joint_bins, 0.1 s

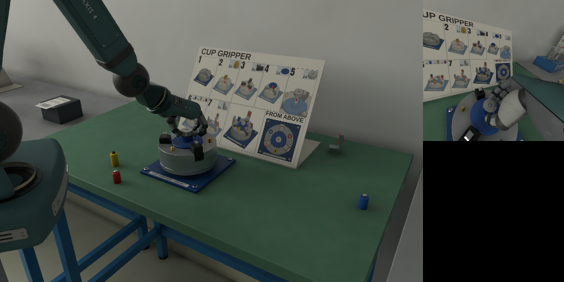R joints -25 9 144 -17 41, 443 217 116, 5 46 -88, 99 -12 0, 28, tips 9 27 123, 23 71 126, 6 69 125. Torso joints 626. Base. Camera 302 -650 505, 21 88 -43, 97 -25 -3

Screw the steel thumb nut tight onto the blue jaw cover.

128 128 128 128 128 112 130 126 128 128 128 128 129 129 128 128 128 128 128
